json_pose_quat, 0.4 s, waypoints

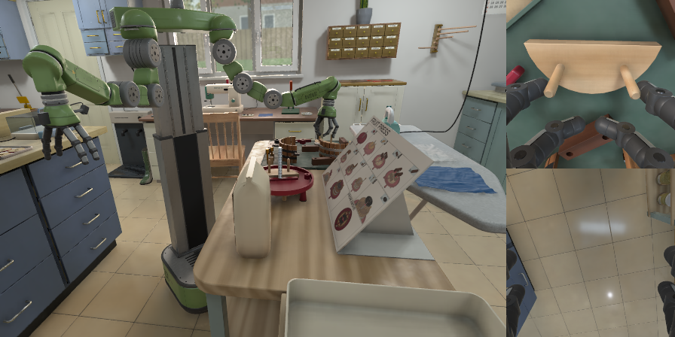R 393 -546 217, 0 0 -100, 84 55 0, 126, tips 18 -74 147, 18 74 147, -18 74 147, -18 -74 147. L 403 585 75, 3 -18 -98, 99 17 0, 75, tips 18 46 146, 18 -44 146, -18 -12 143, -18 12 143. Base. Camera 1333 -580 462, -75 55 -37, 60 80 -3
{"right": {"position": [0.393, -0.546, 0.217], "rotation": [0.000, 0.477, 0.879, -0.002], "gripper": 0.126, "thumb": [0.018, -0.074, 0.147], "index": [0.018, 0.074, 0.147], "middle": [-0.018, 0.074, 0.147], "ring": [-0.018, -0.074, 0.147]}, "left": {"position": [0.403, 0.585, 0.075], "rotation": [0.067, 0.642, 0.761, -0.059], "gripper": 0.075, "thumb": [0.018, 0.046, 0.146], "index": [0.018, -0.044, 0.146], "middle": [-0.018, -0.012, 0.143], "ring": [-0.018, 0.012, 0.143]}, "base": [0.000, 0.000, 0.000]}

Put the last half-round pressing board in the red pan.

{"left": {"position": [0.408, 0.576, 0.136], "rotation": [0.067, 0.638, 0.765, -0.059], "gripper": 0.060, "thumb": [0.018, 0.032, 0.145], "index": [0.018, -0.023, 0.143], "middle": [-0.018, -0.011, 0.142], "ring": [-0.018, 0.011, 0.142]}}
